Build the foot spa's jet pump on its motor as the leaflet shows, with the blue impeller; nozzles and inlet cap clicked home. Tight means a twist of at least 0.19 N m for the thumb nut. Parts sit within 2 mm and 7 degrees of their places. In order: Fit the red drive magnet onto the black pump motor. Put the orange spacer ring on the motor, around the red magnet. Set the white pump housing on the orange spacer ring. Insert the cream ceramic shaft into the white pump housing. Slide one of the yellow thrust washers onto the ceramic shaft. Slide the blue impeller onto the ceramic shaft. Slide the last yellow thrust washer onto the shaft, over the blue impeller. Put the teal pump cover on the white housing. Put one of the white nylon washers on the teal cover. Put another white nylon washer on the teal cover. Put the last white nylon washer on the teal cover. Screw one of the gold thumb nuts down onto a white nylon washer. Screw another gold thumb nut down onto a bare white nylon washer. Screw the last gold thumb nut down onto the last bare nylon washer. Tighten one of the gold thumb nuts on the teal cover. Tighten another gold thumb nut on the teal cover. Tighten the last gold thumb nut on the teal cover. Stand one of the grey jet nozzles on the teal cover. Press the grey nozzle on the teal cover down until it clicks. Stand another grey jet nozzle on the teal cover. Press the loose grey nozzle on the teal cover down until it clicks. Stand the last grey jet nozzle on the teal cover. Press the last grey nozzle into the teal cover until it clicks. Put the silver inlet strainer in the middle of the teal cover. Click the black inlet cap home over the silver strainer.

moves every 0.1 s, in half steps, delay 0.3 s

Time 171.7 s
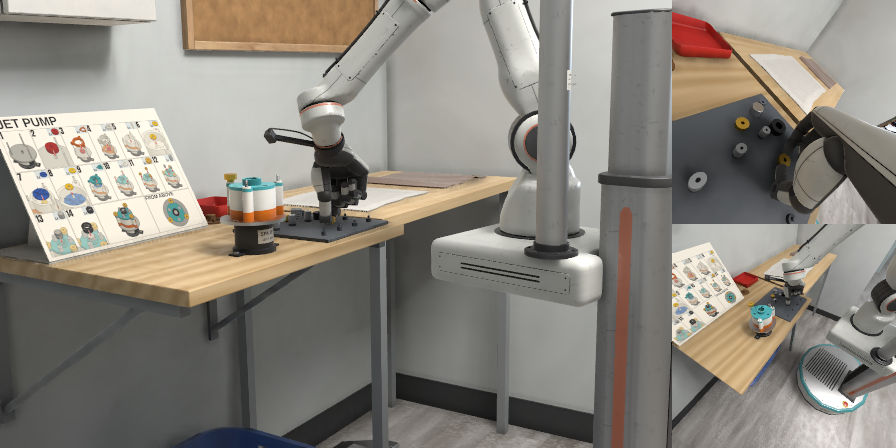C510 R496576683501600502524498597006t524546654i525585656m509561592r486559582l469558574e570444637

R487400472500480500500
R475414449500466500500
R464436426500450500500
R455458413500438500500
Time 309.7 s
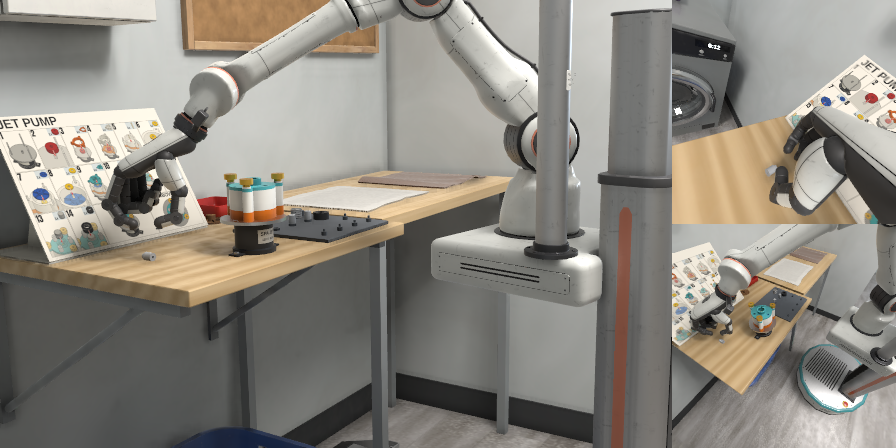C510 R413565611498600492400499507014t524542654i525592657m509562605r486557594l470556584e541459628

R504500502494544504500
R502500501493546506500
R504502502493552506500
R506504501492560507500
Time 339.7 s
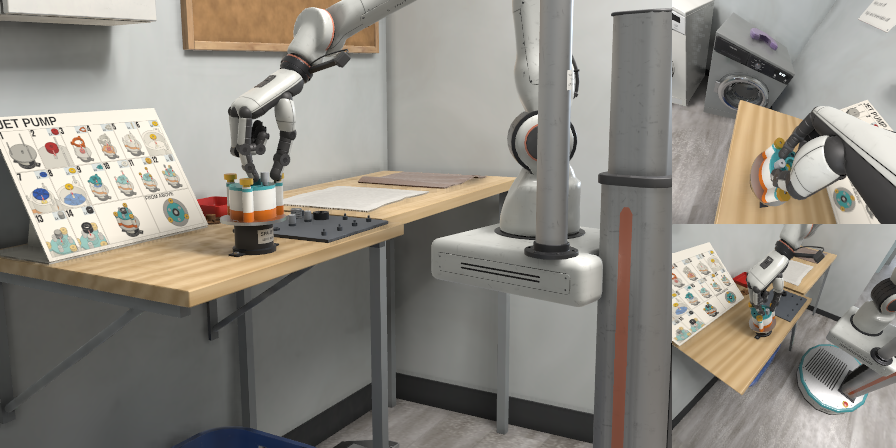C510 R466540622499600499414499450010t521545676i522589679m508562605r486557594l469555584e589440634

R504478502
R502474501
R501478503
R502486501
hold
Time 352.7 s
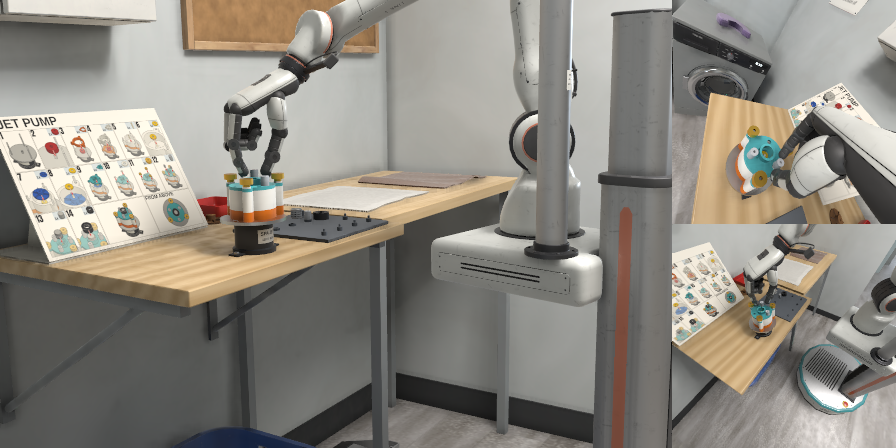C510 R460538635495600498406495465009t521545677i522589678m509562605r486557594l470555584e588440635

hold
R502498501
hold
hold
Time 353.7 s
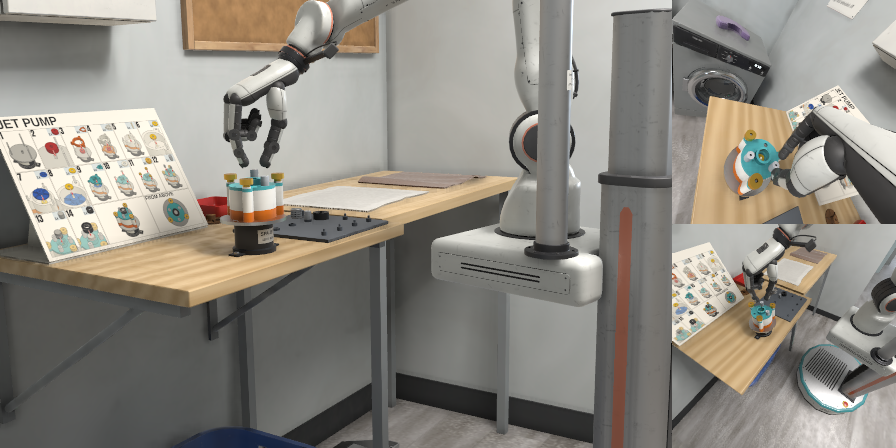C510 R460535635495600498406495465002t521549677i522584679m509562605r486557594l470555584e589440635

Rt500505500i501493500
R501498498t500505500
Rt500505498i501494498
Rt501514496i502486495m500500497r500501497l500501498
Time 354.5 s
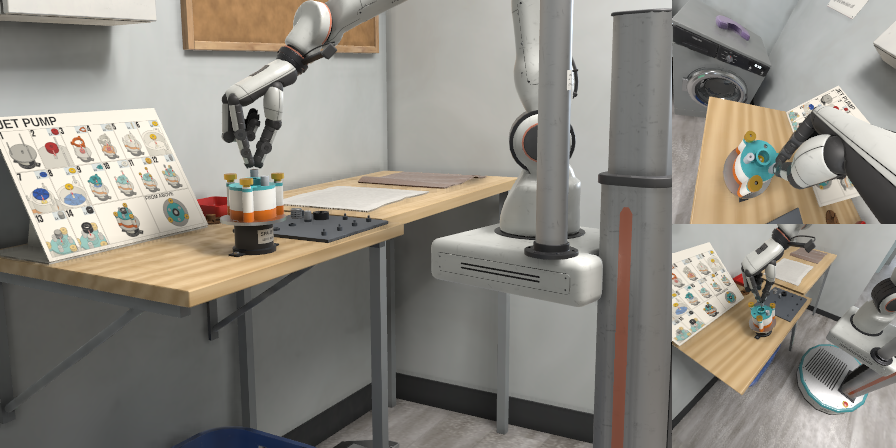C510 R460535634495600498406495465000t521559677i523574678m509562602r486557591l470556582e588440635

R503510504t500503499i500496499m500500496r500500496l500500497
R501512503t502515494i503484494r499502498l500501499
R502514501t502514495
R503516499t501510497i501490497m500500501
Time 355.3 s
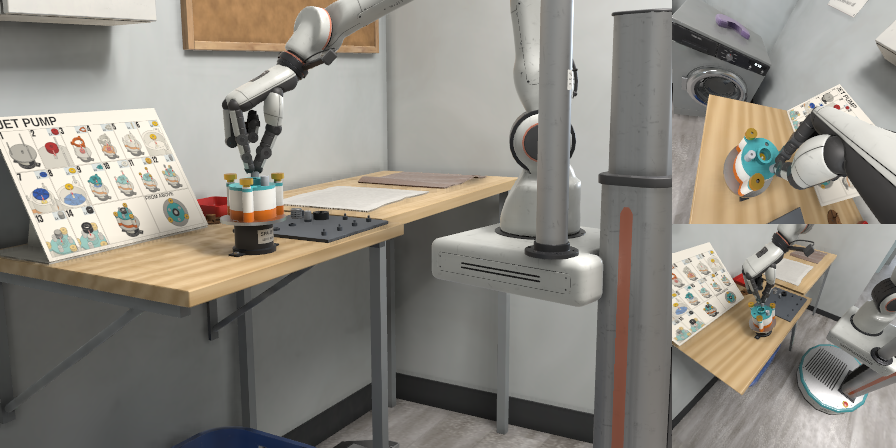C510 R460538635495600498406494465000t520557677i524573678m509562596r486558586l470557577e587440635

Rm500500505r500499504l501499504
Rt501503499i500501500m500500505r500499504l500500504
Rt502514496i502486496m500500502r500500502l500500501
R504510502t502510497i502489497m500500499r500501499
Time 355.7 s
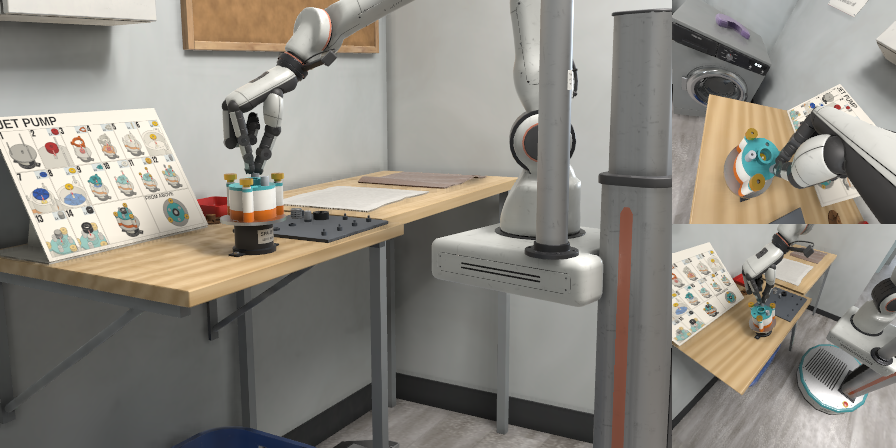C510 R460538635495600498406494465000t520557677i523574679m509562600r486558589l470556581e587440635

R504492511500508500500t502505498i501495498m500500499r500500499
R505478522500518500500t501494500i499508501m500500502r500500502l501500501
R508488544499532502500t501488500i498512500m500500504l501500502
R511512561500544500500t500488500i498512500m500500503r500500503
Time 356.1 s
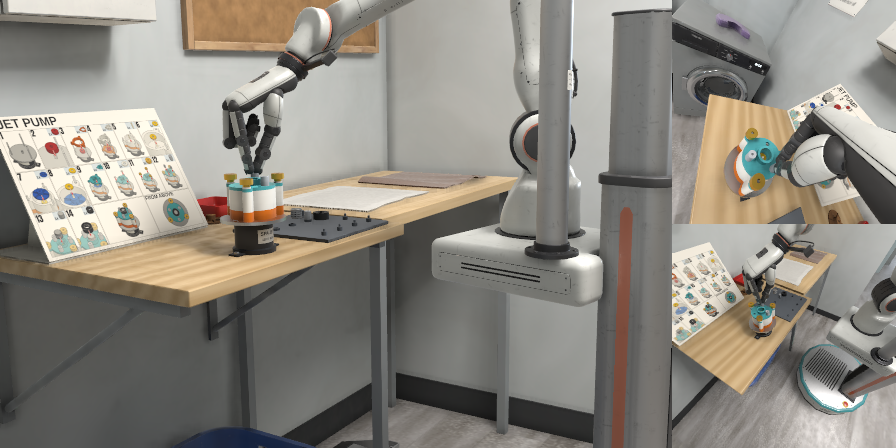C510 R460538635495600498406495468000t520558677i524575679m509562602r486558590l469556582e588440635

R511526565500548500500t500492500i499507499l500500501
R510524560502546501500t500497500
R511522556504542500500i500501500
R512520554504542500500
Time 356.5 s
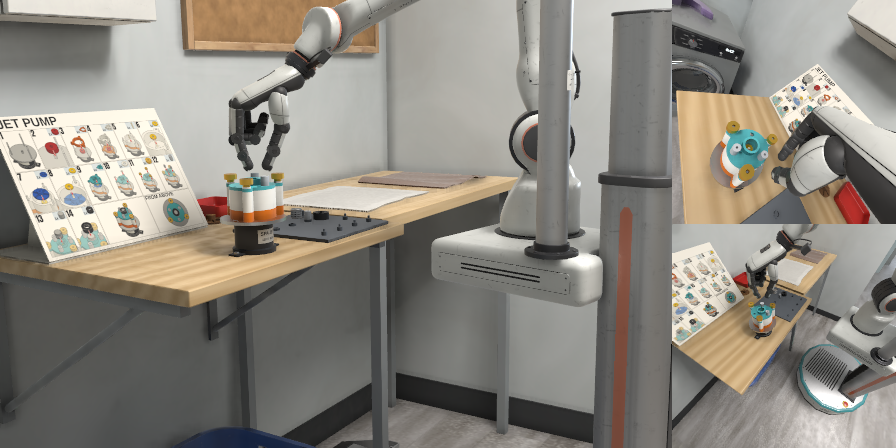C510 R461539647495600498400495497007t521546677i522586678m509562606r486557594l470556584e592440634

R513522552503540499500
R516520551503540499500
R518522551503540499500
R521524554504544500500
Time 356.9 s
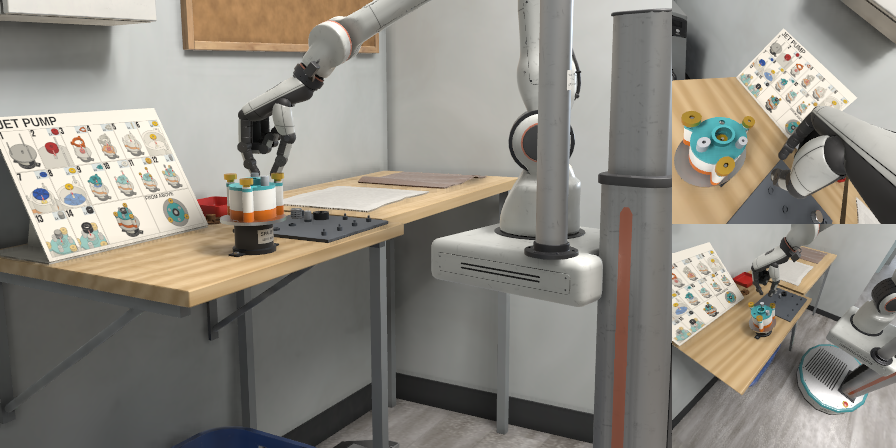C510 R464545659496600500404496529008t521545677i522587678m509562606r486557594l470556584e592440634

R525524556504546500500
R530526558503550499500
R539532567503556499500
R547536575503564499500
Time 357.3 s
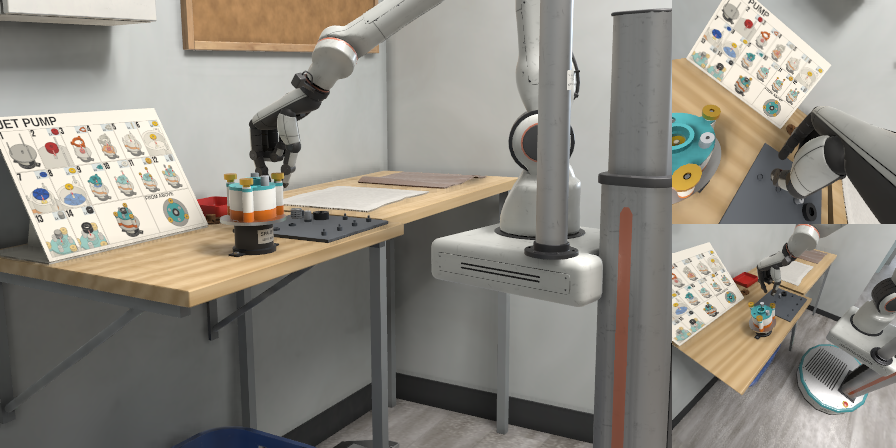C510 R468550670496600502419496558008t521545677i522587678m509562606r486557594l470556584e590440635

R549536574503566499500
R545534565504560497500
R534536549504544497500
R520532529504524497500
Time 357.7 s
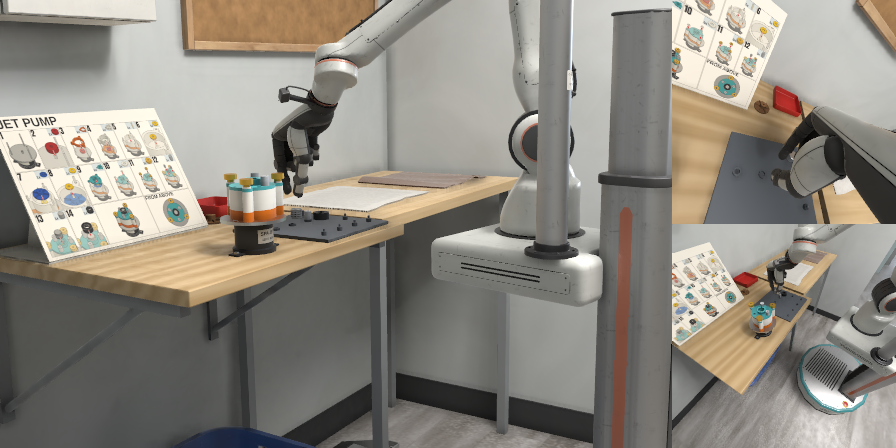C510 R478558685497600502453497588008t521545677i522587678m509562606r486557594l470556584e585441636

R510518511503510499500
R504506502
hold
R502500501501500498500
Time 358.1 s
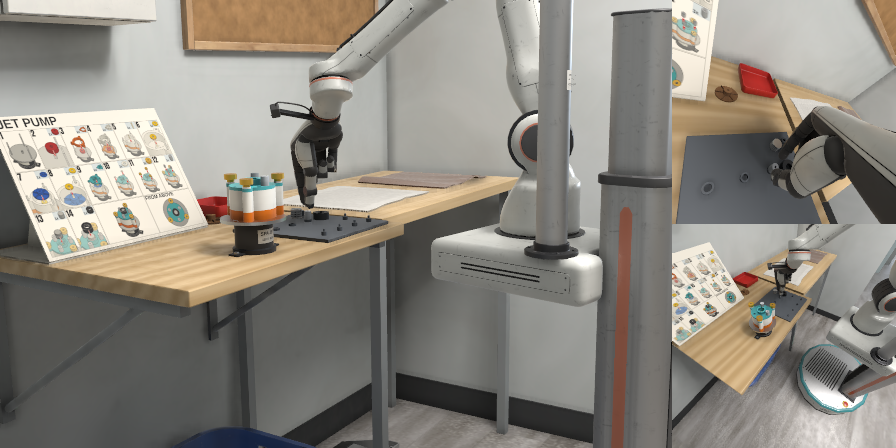C510 R482564692499600503473496596008t521545677i522587678m509562606r486557594l470556584e579442638

hold
hold
R503512499
R503524499
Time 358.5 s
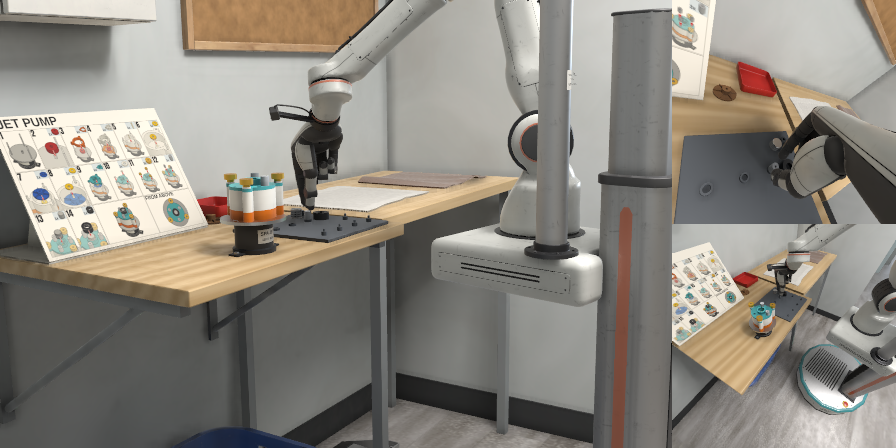C510 R482564692500600504473496596008t521545677i522587678m509562606r486557594l470556584e578442638

R503526499
R502520501
R502510501
hold
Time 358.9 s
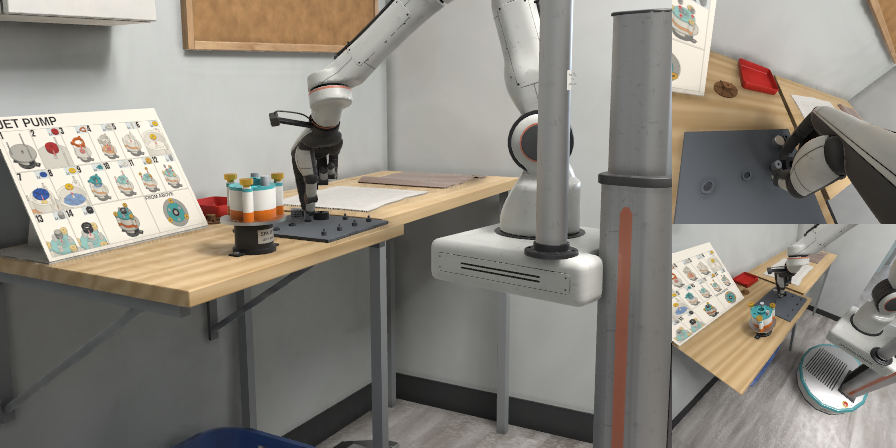C510 R483569692500600504473496596008t521545677i522587678m509562606r486557594l470556584e576443639

hold
Rt500503500i500497500
Rt500506500i500494500
hold
Rt500505500i501494500
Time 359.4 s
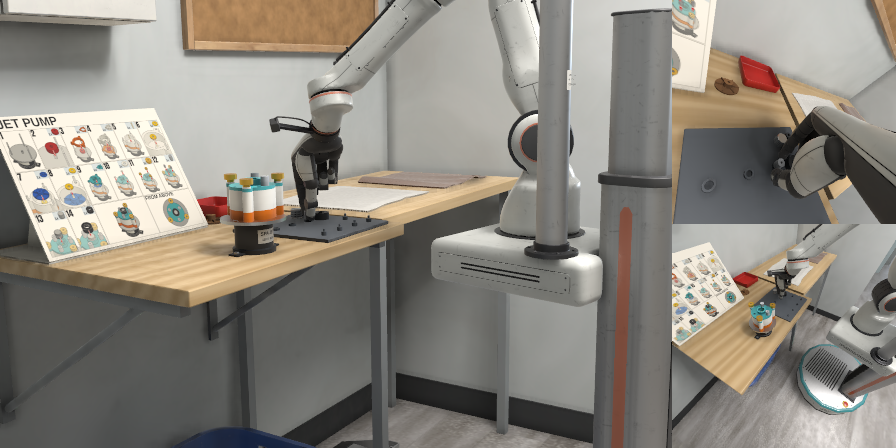C510 R483570692500600504473496596007t521546677i522586678m509562606r486557594l470556584e575443639

Rt501503499i501495499m500500499r500500499l500500499
Ri501495498m500500496r500500496l500500497
Rm500499495l501500496
Rt500504498m500500495r500500496l501501496
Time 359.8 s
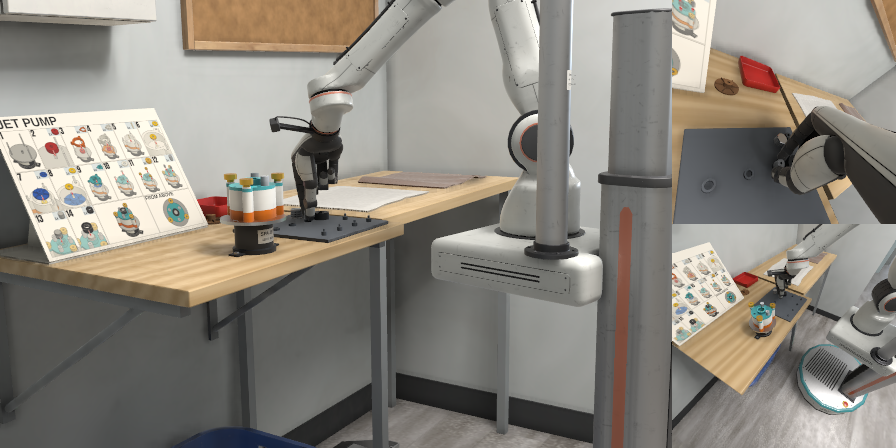C510 R483570692500600504473496596002t521549677i522583679m509562605r486557594l470556584e575443639

Ri500497499m500500496r500501496
hold
hold
hold
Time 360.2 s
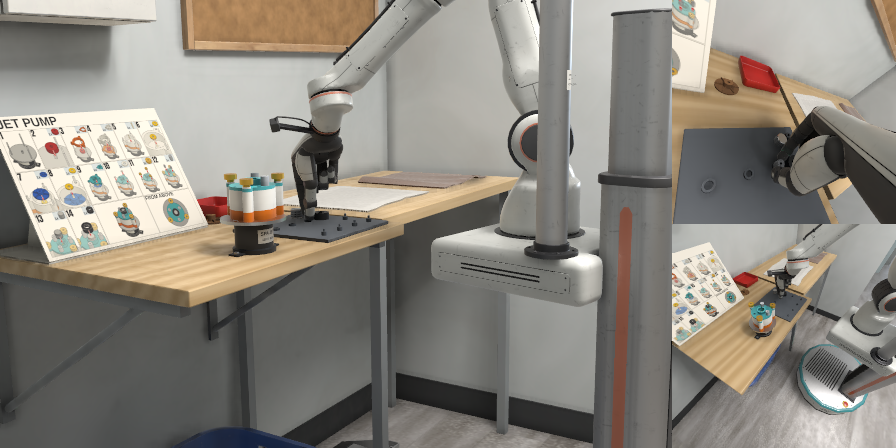C510 R483570692500600504473496596002t522549676i523582678m509562599r486557588l470557579e575443639

hold
Rt499503500m500500498r499501499l500500499
R503496499
R501484498
R499470493500502500500
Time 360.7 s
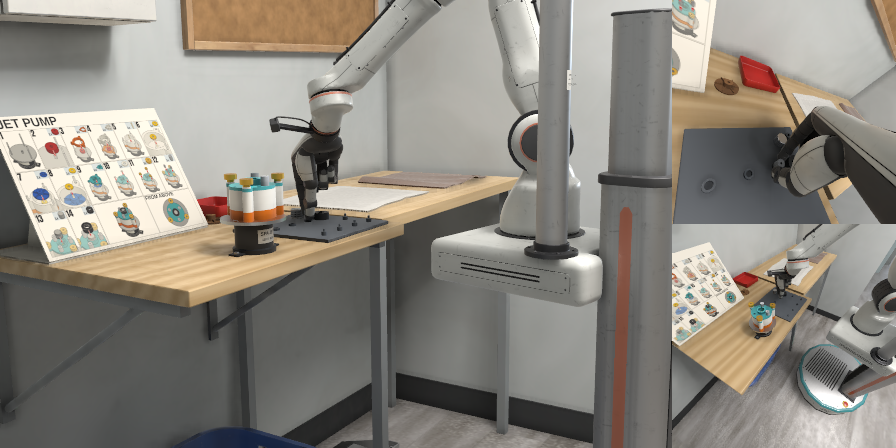C510 R483570692500600504473496596002t522549676i522582678m509562598r486558587l470557579e575443639

R489454471500504500500
R480446444500506500500
R471442425500508500500
R466446418498508499500
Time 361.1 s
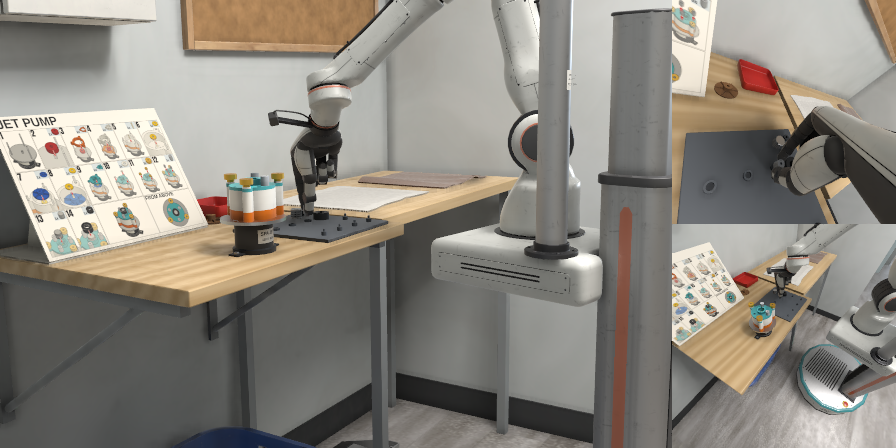C510 R481564690500600504475496597002t521549677i522582678m509562597r486559586l469557578e578442638

R465444415498508499500
R467446416498508499500
R466444413498510499500
R466446413496510498500
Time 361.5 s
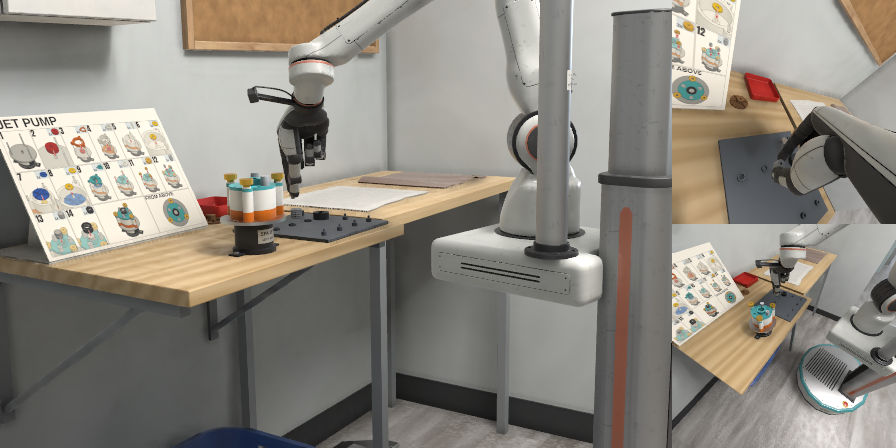C510 R474552672499600505481495598002t521549677i522582678m509562597r486559586l469557578e578442634

R465444415496508498500
R467446416498508499500
R465444415498508499500
R465446415496508498500
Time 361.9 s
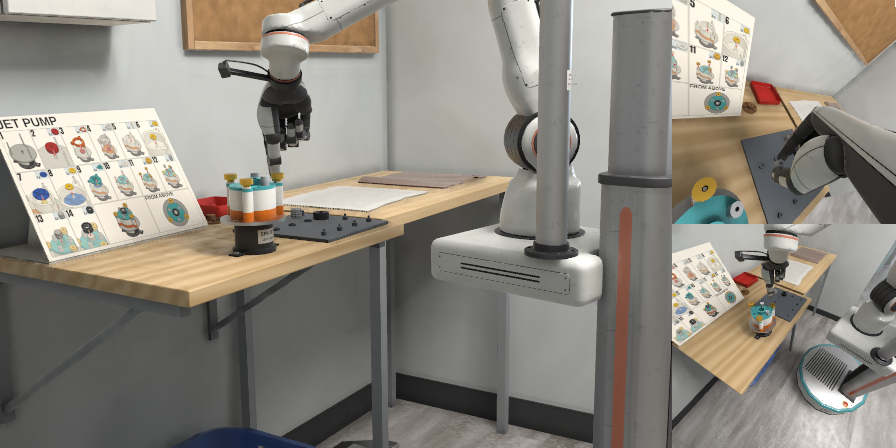C510 R466540653500600505488495599002t521549677i522582678m509562597r486559586l469557578e572443630

R464450412498510499500
R466466413498510499500
R471510429498506499500
R481554451498504499500
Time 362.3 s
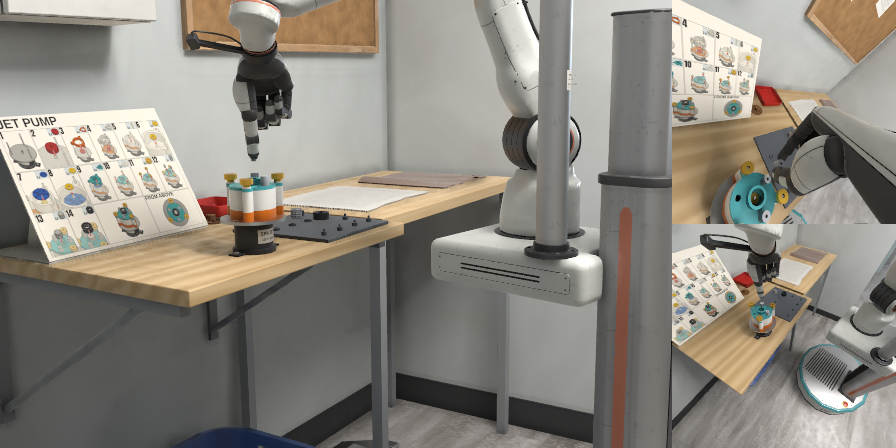C510 R458528635501600505495495600002t521549677i522582678m509562597r486559586l469557578e563447624

R490566475
R496548494
R502526501
hold
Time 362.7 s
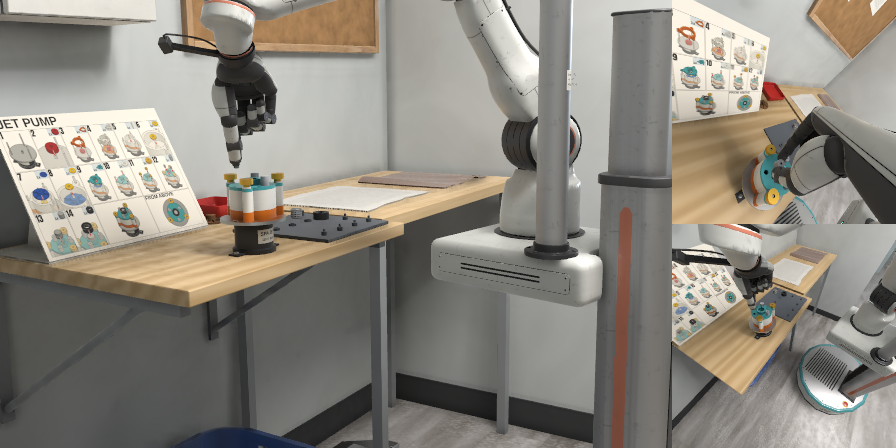C510 R453535623502600505499495600002t521549677i522582678m509562597r486559586l469557578e554452619

R504500502
hold
hold
Rt501504499
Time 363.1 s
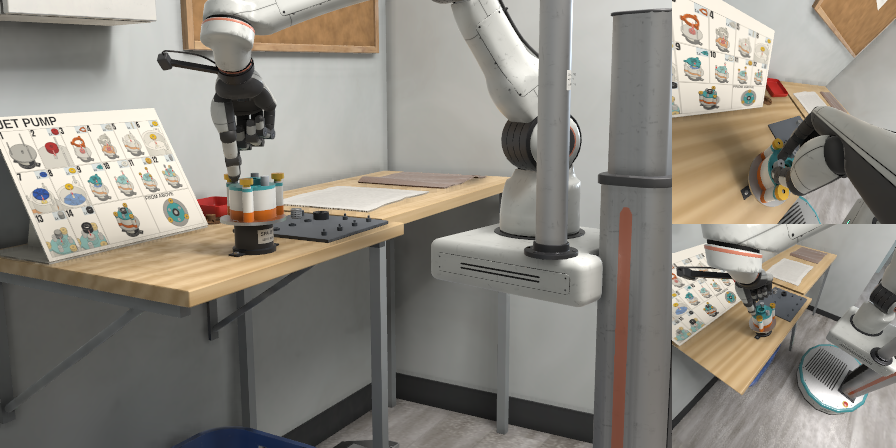C510 R453539623501600505499495600002t521549677i522582678m509562597r486559586l469557578e553453619

hold
R501498503497500501500
R501498503493500501500
R503498504493500501500
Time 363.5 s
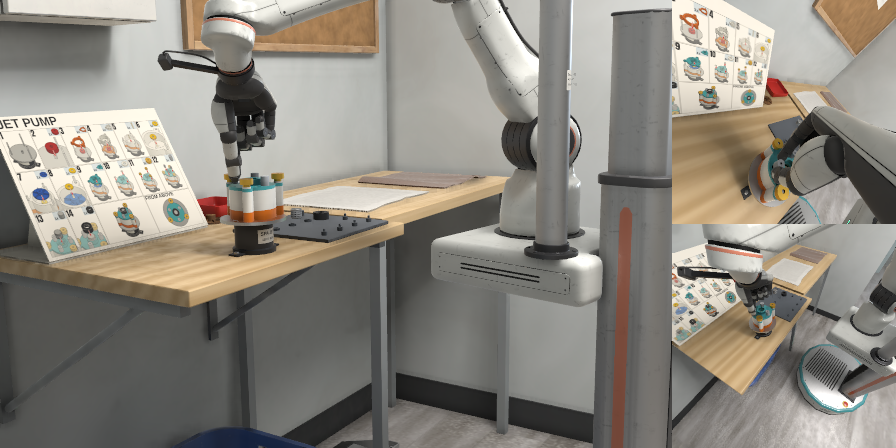C510 R453539623501600505499495600002t522549677i522582678m509562597r486559586l469557578e553453619

R503498504494500499500
R503500504494500499500
R502502505496500500500
R503504504
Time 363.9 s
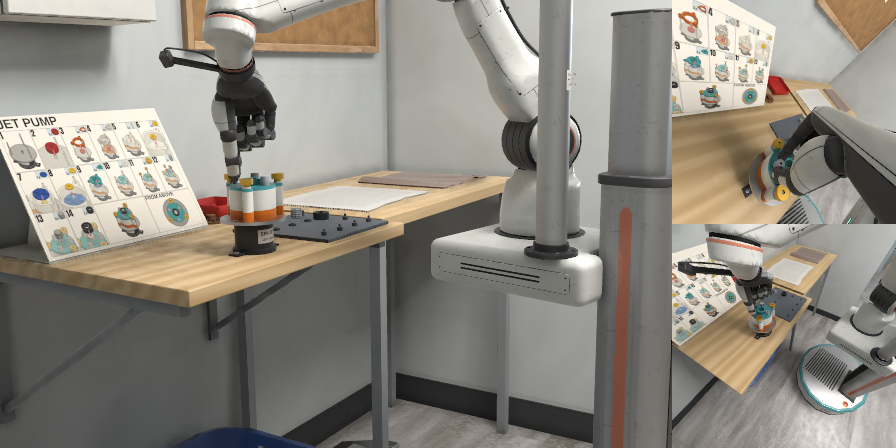C510 R453539623501600500499500600002t522549677i522582678m509562597r486559586l469557578e554452620

R502504501
hold
hold
R502500501
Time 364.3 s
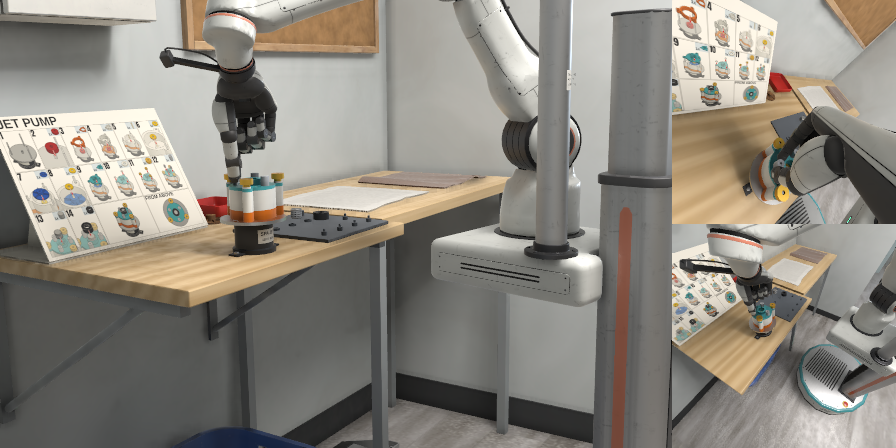C510 R453540623501600498499502600002t522549677i522582678m509562597r486559586l469557578e554452621

hold
hold
hold
R504500500
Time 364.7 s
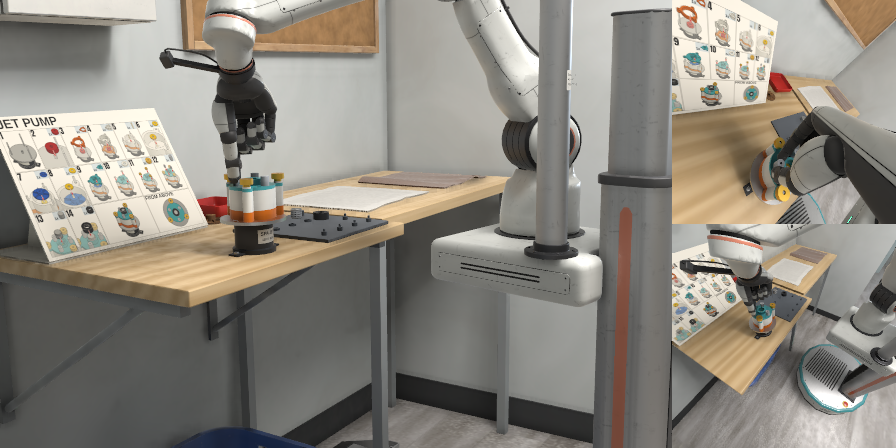C510 R453540623501600498499502600002t522549677i522582678m509562597r486559586l469557578e554452620

hold
hold
hold
Rt499502499i500498499
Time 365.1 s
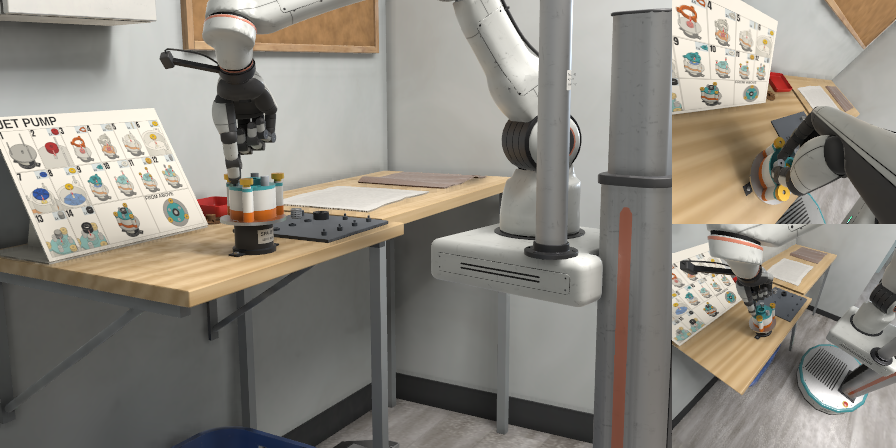C510 R453540623501600498499502600002t522549677i522582678m509562597r486559586l469557578e554452620

Rt501500500i500499500
Rt500499500i500501500
Rt500498500i500502500
Rt500497500i500503500
Rt500497500i499503500
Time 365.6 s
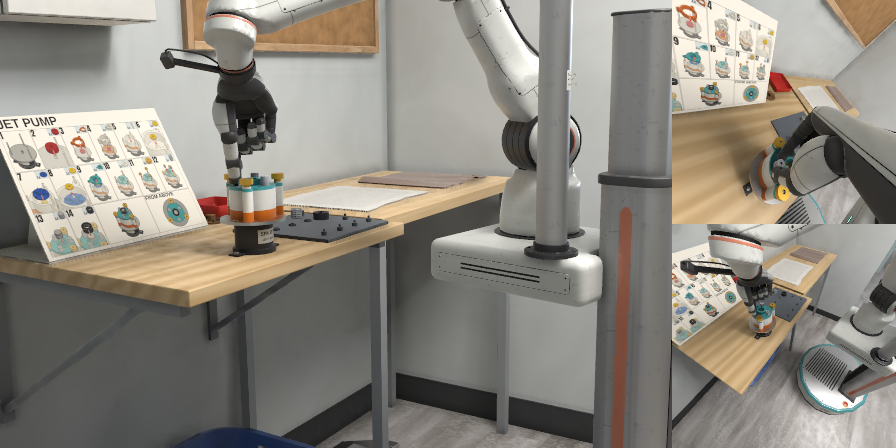C510 R453540623501600498499502600003t522548677i522583679m509562597r486559586l469557578e554452620

Rt500497500i499505500m500500503r500500503l500500502
Rl501499503
Rm500500503r500500503l501498504
Ri500501500m500500503r500500503l501499503
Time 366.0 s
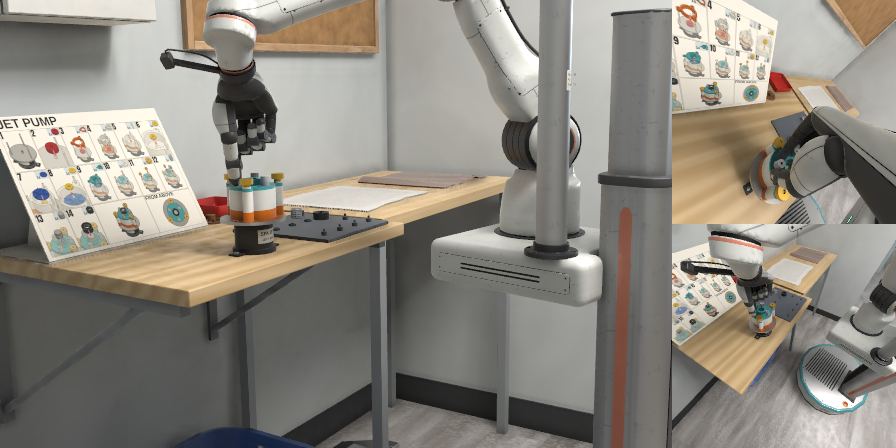C510 R453541623501600498499502600008t522545677i522586678m509562597r486559587l469557579e554452620

Rm500500503r500500503l500500503
Rm499500503
Rm499500503r500499502
hold
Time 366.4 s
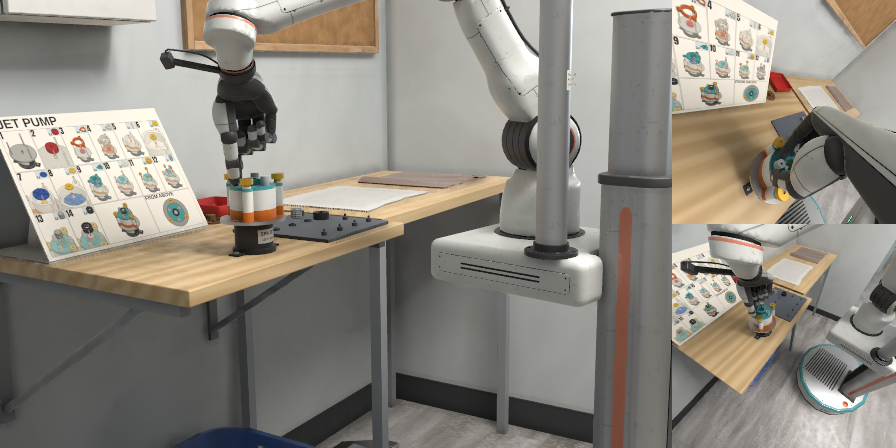C510 R453540623501600498499502600010t522544677i522589678m509562602r486558592l470555584e554452620

Rm500500502
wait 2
R503498499
R503496499
R503488499
R503478499
R502474501
R502476501m499500500
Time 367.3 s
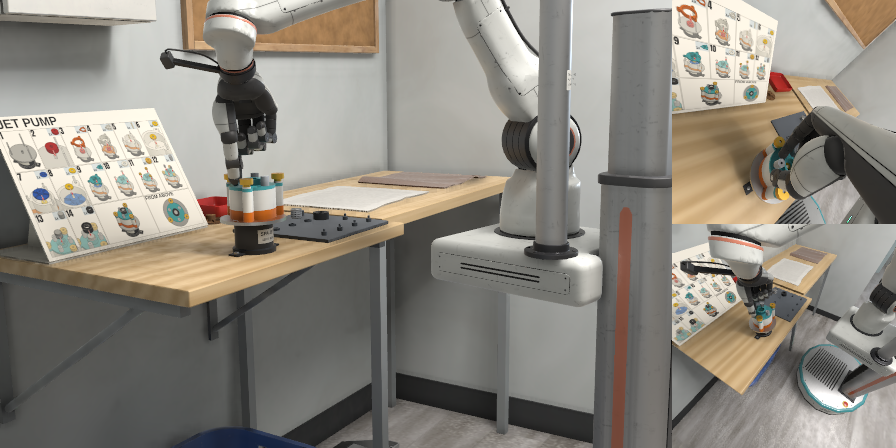C510 R453540623501600498499502600010t522544677i522589678m509562606r486557593l469555584e554452620

R502486501
R502494501
Ri501500500
hold
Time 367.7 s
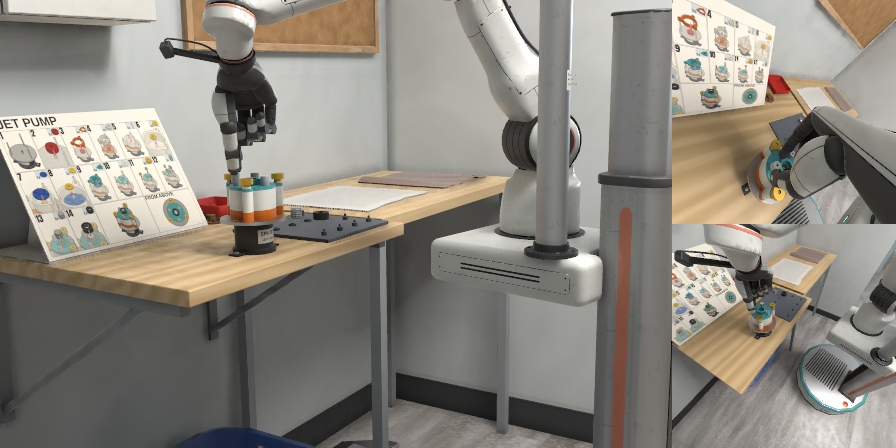C510 R453535623501600498499502600010t522544677i522589678m508562605r486557593l469555584e555451621

hold
Rt499505500i500495500
hold
Rt500505500i501495500
R504498502t500505500i501495500
Rt500504500i500495500
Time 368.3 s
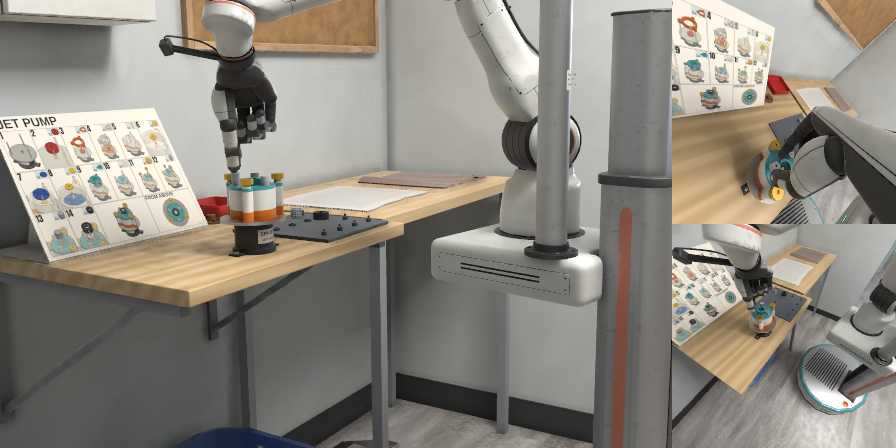C510 R453535623501600498499502600006t521546677i523586678m508562606r486557593l469555584e555451621

Rt500505500i500495500
R502500501t500505500i500494500
Rt500505500i500494500
Rt500505500m501500500
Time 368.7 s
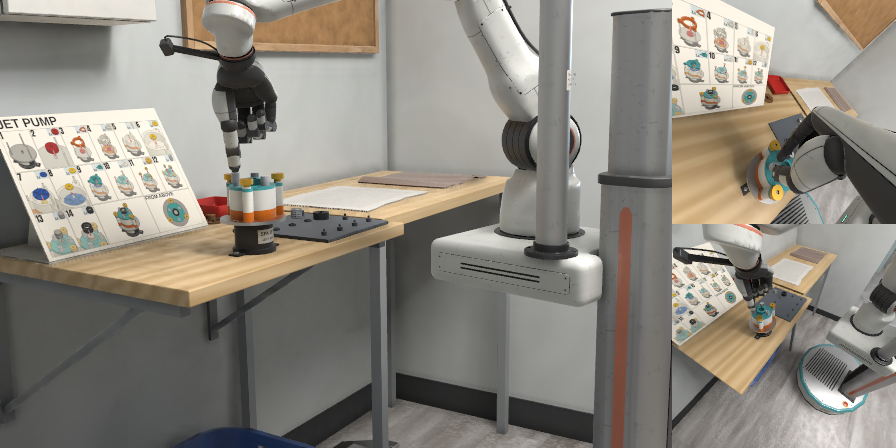C510 R453535623501600498499502600000t521552677i524580679m508562606r486557593l469555584e555451621

R504498502t500505499i500494498m501500499
R504502502t501512496i502487496m501500497r500500497l501500498
R502508501t501507498i501493498m500499495r500500496l501501496
R501508503t500504499i500496499m500500495r500500496
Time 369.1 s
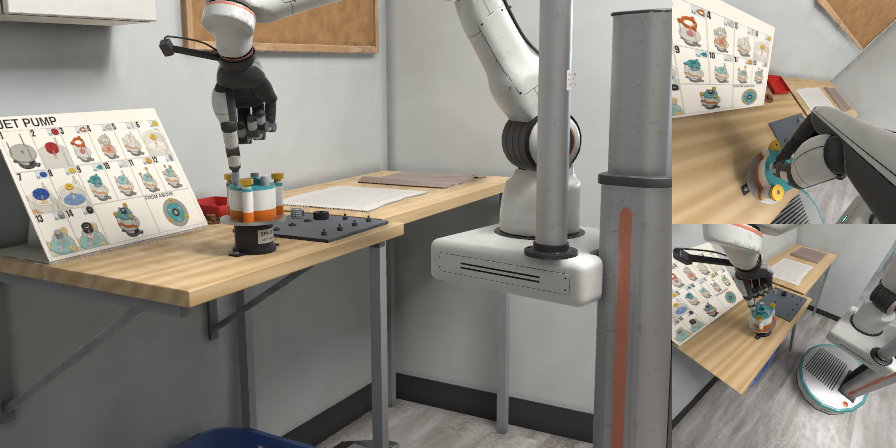C510 R453535623501600498499502600000t521557677i524575679m508562606r486557593l469555584e555451621

R503504504t500502499i500498499m500500496r500501496l500501497
R504504502t501508498i501493498m500500499r500500499l500500499
R502508501t501515495i502487495
R502512501t501508498i501496499m500500501r500500501l501500501
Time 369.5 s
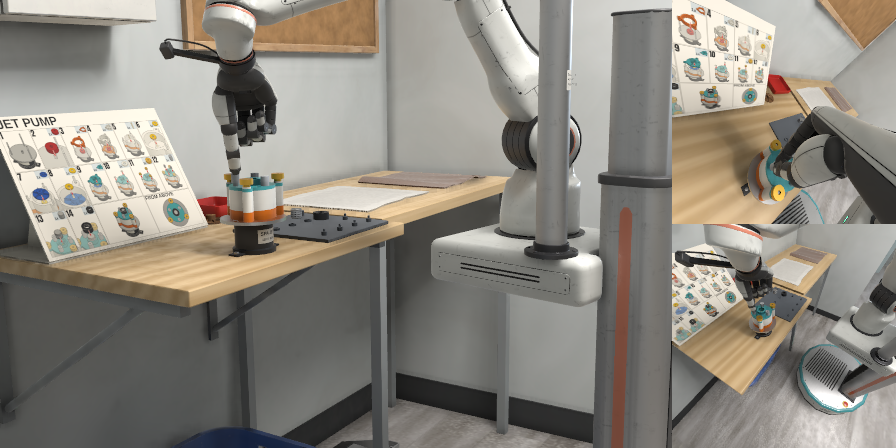C510 R453536623501600498499502600000t521557677i523574679m509562600r486558589l470556581e555451621

R503514499t502521493i503482493m500501500r500501500l501500500
R503516499t503528489i505473488m500501497r500501497l500501498
R503516499t503519494i504481493m500500496l500501497
Rt503522492i504478491m500500497r499501497
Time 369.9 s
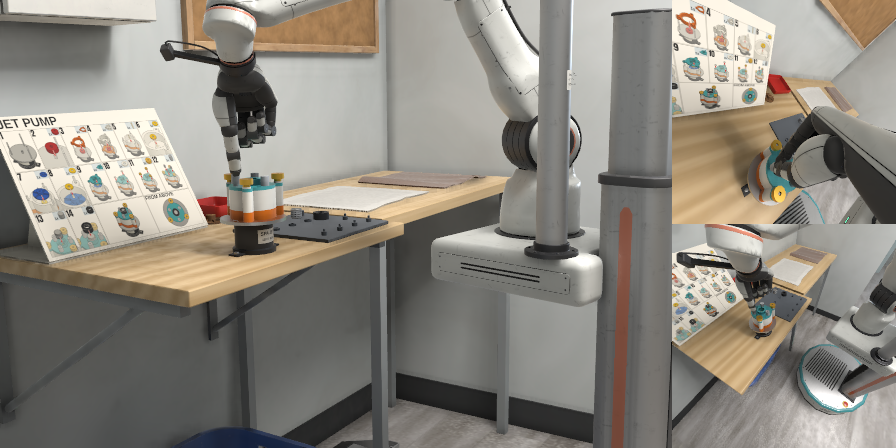C510 R453537624501600498499502600000t521558677i523574679m509562600r486558589l470556580e555451621

Rm500500498r499501498l501500498
R502512501t502519493i502481492
hold
Rt503523491i504477490
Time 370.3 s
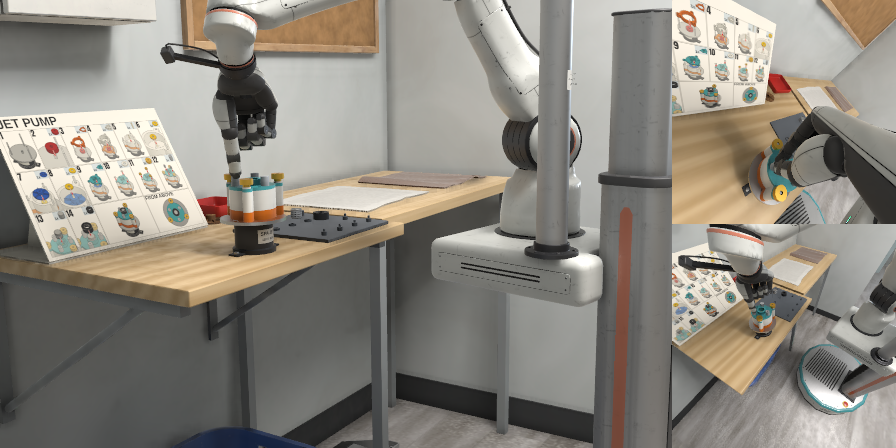C510 R453538623501600498499502600000t521559677i524574679m509562596r486559585l469558577e555451621

Rt504528489i505472488m500500499r500501499
R502508501t504530487i503470486m500501498r500501498l500501499
R503488504500494500500t502529488i500472487m500501497l500501498
R507468508500486500500t504525490i503475489
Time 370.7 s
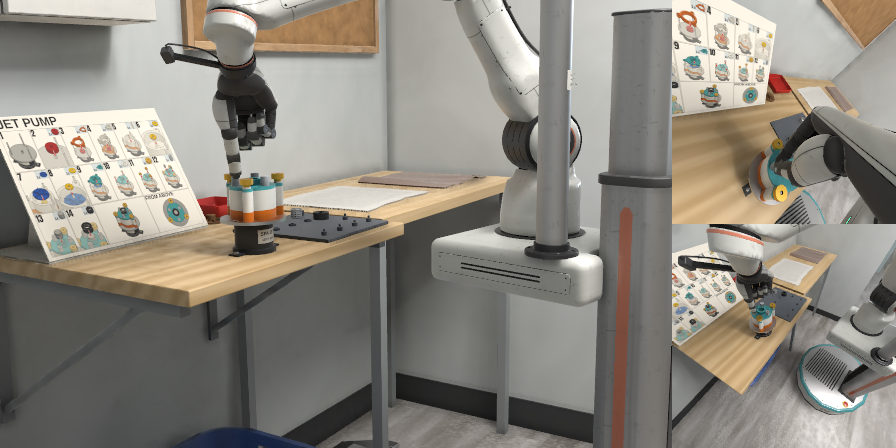C510 R453538623501600498499502600000t522559677i529573678m509562595r486559584l470557576e555451621

R514468518504470502500t504524491i504476490
R519484526504452500500t504523491m500500501l501500500
R521494530504442502500
R523494531505442504500i498477490l501500501
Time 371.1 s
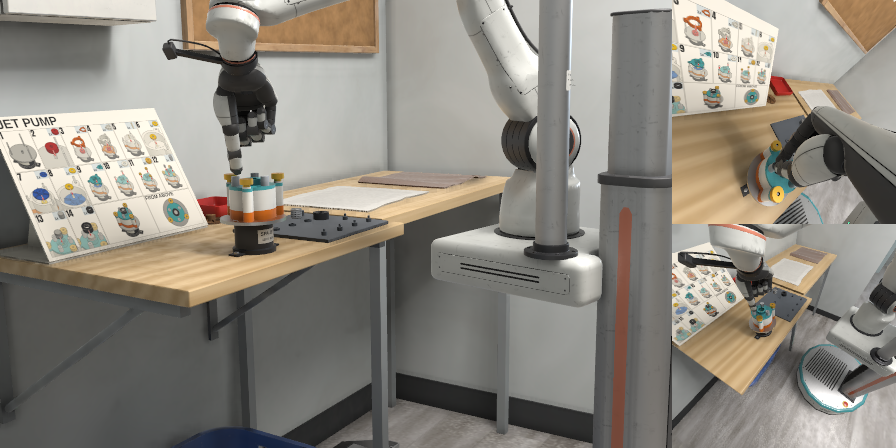C510 R453534625501600498491502600000t519560676i524574678m509563592r486560583l469558575e560448622

R523496531505444504500
R521498530505446504500
R516506523503460504500t505521492i505478491
R511514514501476503500t504516493i504482493m501501496r500501496l500501497
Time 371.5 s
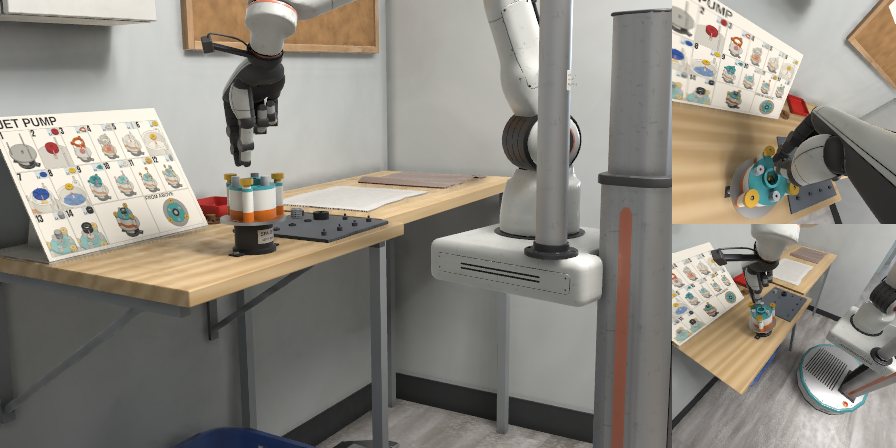C510 R458534631500600502450499587000t519560676i523574679m509563593r486560583l470558575e578442629

R506514505501488503500t502512495i499486495
Rt501510495i494490495m500501496l500501497
Rt503503498i498496498m500501496r500501497l499501497
R501498503t503500499i499500499m500500498r500502498l500501499
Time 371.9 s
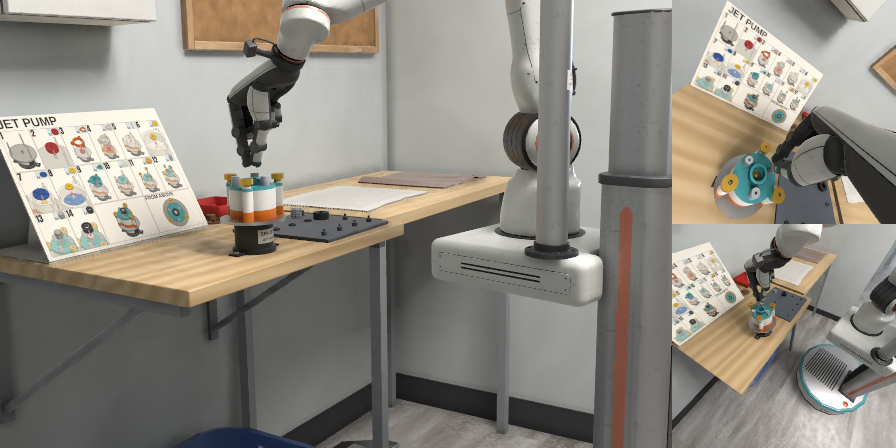C510 R460536635498600503429497570000t519561675i530572678m509564590r486560581l469559573e586441631

Ri499500500m500499503r500500502l501499502
Rm500498507r500498505l501498505
R502500501t503501500i500499500m500498507r500498505l501498505
R502504501m500499505r500499504l501498504
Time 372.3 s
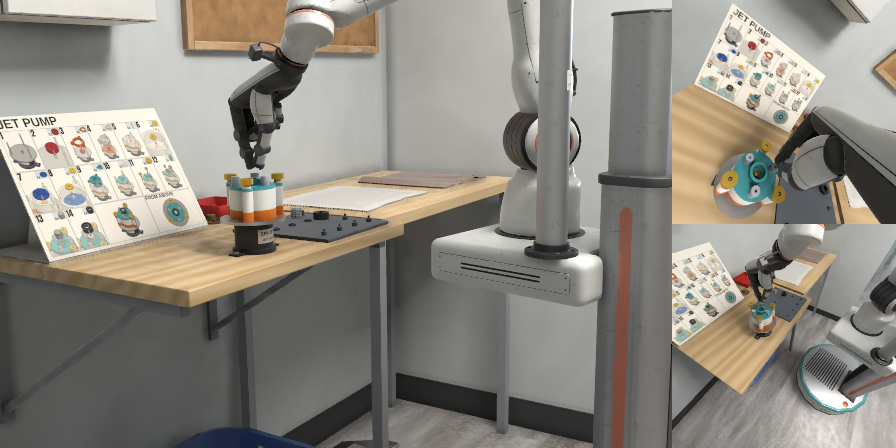C510 R461536635497600503429496570000t517558675i525574678m510565587r486562578l468560571e586441631

R502508501
R502508501m500500502r500499502
R502508501l501500501
R503506499
